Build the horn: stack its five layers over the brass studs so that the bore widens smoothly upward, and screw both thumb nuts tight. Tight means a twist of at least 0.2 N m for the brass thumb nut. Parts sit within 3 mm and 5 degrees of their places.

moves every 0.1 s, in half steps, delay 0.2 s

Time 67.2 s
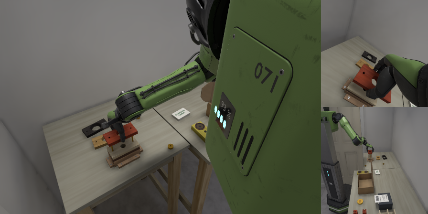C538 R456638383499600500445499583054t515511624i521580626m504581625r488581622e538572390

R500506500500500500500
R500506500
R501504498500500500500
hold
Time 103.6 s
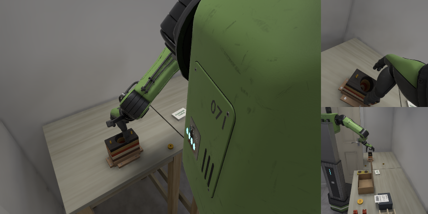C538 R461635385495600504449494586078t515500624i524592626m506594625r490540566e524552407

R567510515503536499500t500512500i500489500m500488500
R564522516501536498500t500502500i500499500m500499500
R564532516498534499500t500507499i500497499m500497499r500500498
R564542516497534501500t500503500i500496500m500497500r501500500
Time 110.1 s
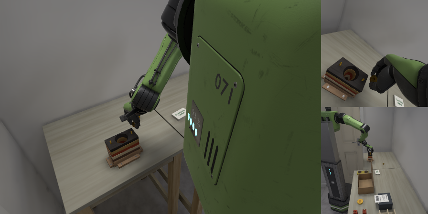C538 R469634392506600507439497579017t516532623i524565625m506565625r490543555e518537410

R456498476497466498500
R459498475497464498500
R462498475494464498500t500513496
R462498477494464498500t500515495i500497499m499489495
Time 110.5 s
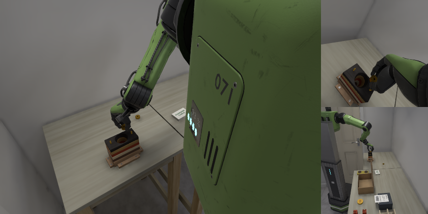C538 R459633387506600506420501560018t515532624i524564625m507565625r490543555e512535410

R464500478496466499500
R473502482494474501500t500516495i499496499m499488495
R484502487494482501500
R493500493497490501500
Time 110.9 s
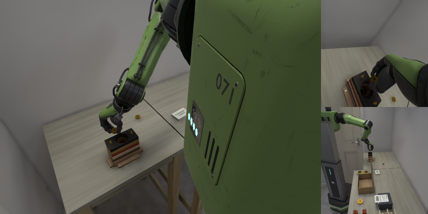C538 R451633382506600504407504537017t515532624i524564625m506565625r490543555e507532411

hold
hold
hold
B500500503
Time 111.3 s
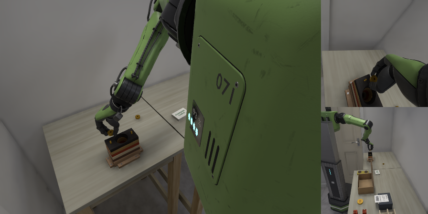C538 R450633381506600502405505531017t515532624i524564625m506565625r490543555e507532411

B500500509
B499500512
B499500508
R501500498
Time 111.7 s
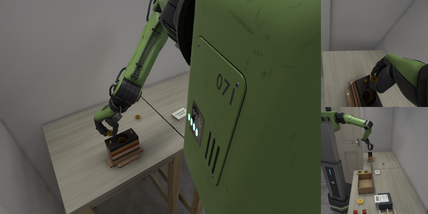C538 R449633379506600502405505530017t515532624i524564625m506565625r490543555e505532410

hold
hold
hold
hold
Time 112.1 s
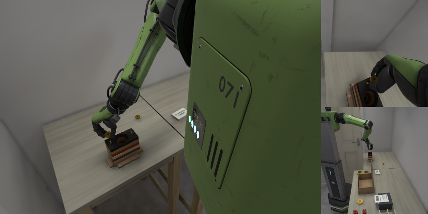C538 R448633378506600503404505529017t515532624i524564625m506565625r490543555e505532410

R501506498499498502500
R503514495
R505514496498498503500
R503510495498498503500
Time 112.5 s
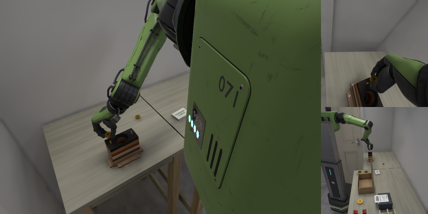C538 R448635378505600502404504528017t515532624i524564625m506565625r490543555e509536409

R499506494
R498502496
hold
hold
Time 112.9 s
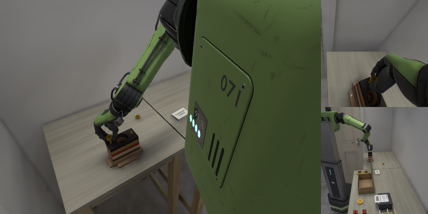C538 R449637377503600501404503527017t515532624i524564625m506565625r490543555e514540409

R502504501t499516495
R502508501
R502510501
R500508500499500502500
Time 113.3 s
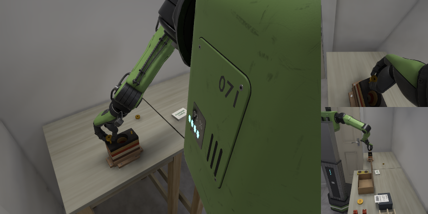C538 R449637377503600501404503527017t515532624i524564625m506565625r490543555e515542408

R498506499
R498504499
R501506498
R501506498
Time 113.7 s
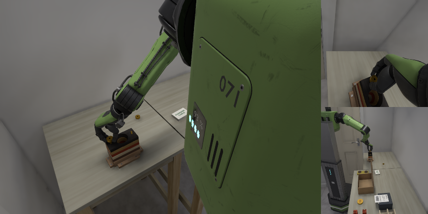C538 R449639378502600501404502527017t514532624i523564625m506565625r490543555e518545407

R500504500
hold
R500500500
hold
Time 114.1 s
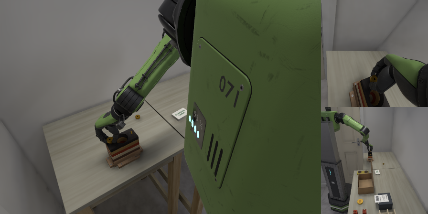C538 R449640378502600501404502527017t514532624i523564625m506565625r490543555e519547406

Ri500497500
R500502500500500500500
R498506499499500502500t499515495i500498500
R498508499t499513495m500490496
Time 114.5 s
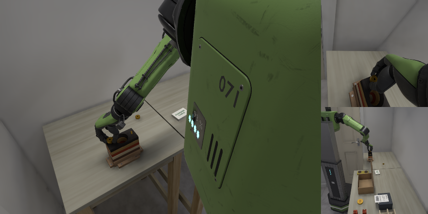C538 R449640377502600501404502527017t514532624i524564625m506565625r490543555e520547406

R501506498499502502500t499512496i500499499m500491496
R501502498499514502500
R500500500499530502500m500489496
R498500499502548501500t501515495i500498499m500487495
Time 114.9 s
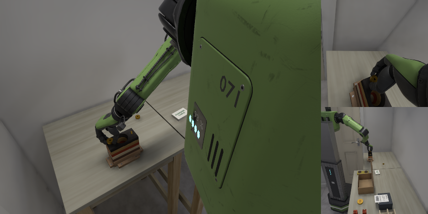C538 R449641377501600500404501529017t514532623i524564625m506565625r490543555e522550405

R498502499502562501500t501516495
R499500497500566500500t502516495i499498500
R498500499498568499500
R496500499498568499500
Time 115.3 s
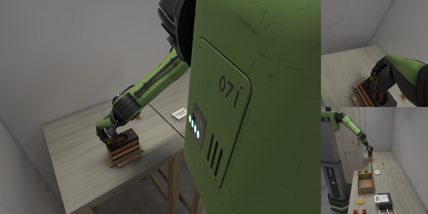C538 R448641377500600500423500563017t513532623i524564624m507565625r490543555e527566395

R496500499498568499500
R497500501498568499500
R497500501501568498500m499488495
R496500502501568498500
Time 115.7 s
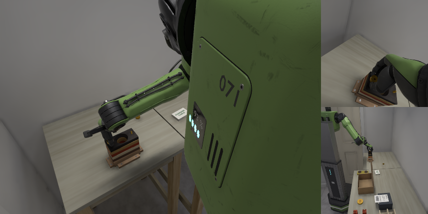C538 R448641377500600498464502593017t514532623i524564625m507565625r490543555e523580384

R496500502503566499500t501512497m499490497
R498500503504554501500t500504499i500499500m500497499
R498502503504540501500t500499500i500501500m501501500
R502502504503522499500t500498500i500503500m501502500
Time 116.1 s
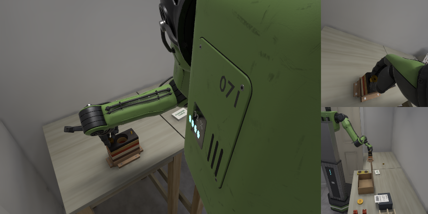C538 R448641377500600499513501599017t514532624i524564625m506565625r490543555e514587375

R506502506503510499500t501497500i500504500m500503500
Rt501496500i500505500m500504500
Rt501493500i500505500m500504500r500498504
R501500503498484499500t501492500i500504500m500503500r500499505
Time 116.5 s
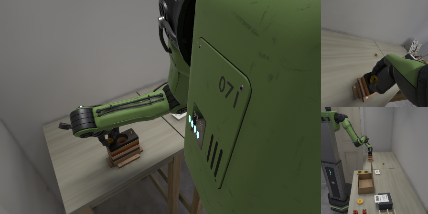C538 R448642378500600502528499596024t514528624i524567625m507568625r490543555e512588373

R500498500496462499500t501495500r500499505
R500498500494438501500r500499506
R501500498494422501500r500499505
R502500497497414501500r500499504
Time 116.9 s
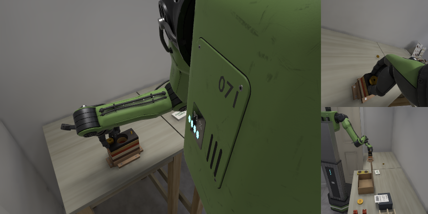C538 R448642378500600500509500600036t515521624i524572625m507572625r490542561e517585378

R502500497499412502500
R501500496501412503500
R499500497501414503500
R501500498500414500500
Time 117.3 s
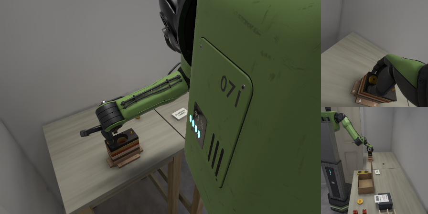C538 R448642378500600499446501584036t515521624i524572625m507572625r490540566e527570392

R501500498498412499500t500502500i500499500m500498500
R500500500498412496500t500504500i500498500
R499502502501412496500t500502500i500499500
R496502502499412497500t500505500i500497500m500498500
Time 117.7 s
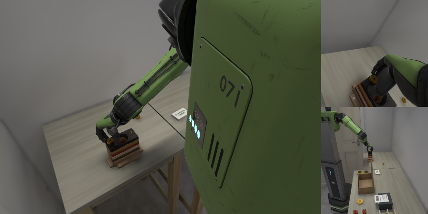C538 R449641378501600500405501533034t515522624i524571625m507571625r490540566e521548406

R496500502498416499500t500501500i500498500
R500498500498434503500t500503500i500498500m500498500
R502498501497454508500i500497500m500497500
R502498501498476506500t500503500i500496500m500496500
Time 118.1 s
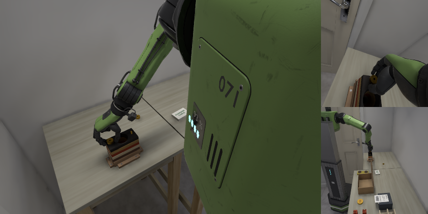C538 R448642378502600502405503469028t515525624i524569625m507569625r490540566e510536410

R502500501499492502500i500496500m500496500
R501500498500498500500t500503500i500497500m500497500
Ri499500500m499500500
R500500500t500503499i500498499m500498499
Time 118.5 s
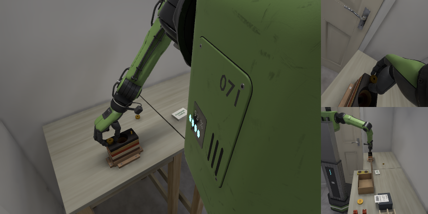C538 R448642378499600500411499454022t515528624i524565625m507565625r490540566e509536410

Rt501510497i499494498m500495498r500500498
R500500500500502500500t501511497r500500497
R498500499499516497500m499494498r500500497
R498500499500532493500i499493499r500500497
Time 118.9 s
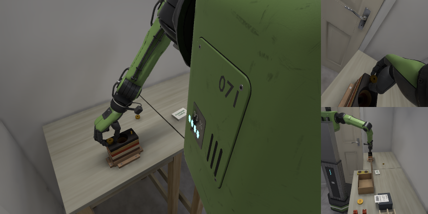C538 R448642378499600501411499454019t516530623i524564625m507564625r490540565e510536410

R498500499502552494500t501511497m500494498r500500497
R500500500502568497500i499493498r500500497
R503498499502574501500t501513497r500501497
R503498499501576503500t502515496i499493498m500494498r500501497
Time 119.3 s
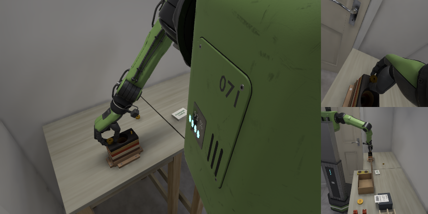C538 R448642378503600501401503483017t515530624i524563625m506563624r490540561e514540409

R503498499499576504500t502516496i499492498m499493498
R503500499499576504500t502514496r500501498
R501500498501576503500t502512496
R498500499501576498500t502510497i498493498m500495498r500501499
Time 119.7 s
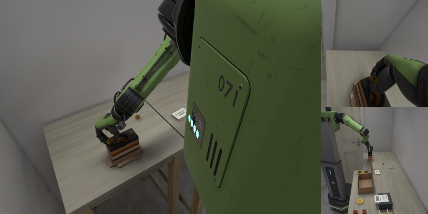C538 R449642378501600499408501540017t515531624i524563625m506563625r490541557e525555402

R498500499499574497500t502508498i498494498m501496498r500501499
R499500502499574497500t502507498
R498498503499574497500
R499498502501576498500t502508498
